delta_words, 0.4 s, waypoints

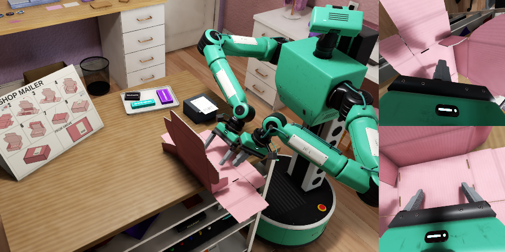R 130 969 983, -53 77 -36, -56 0 83, 100. L 203 905 876, -53 84 -7, -84 -54 -7, 0. Base. Camera 1864, 2 64 77, 100 -3 0

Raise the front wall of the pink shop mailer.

R left 45 near 4 tipaway 10 tipright 16 close 3 L right 65 down 24 away 31 tipnear 11 cw 18 tipright 5 B500500500
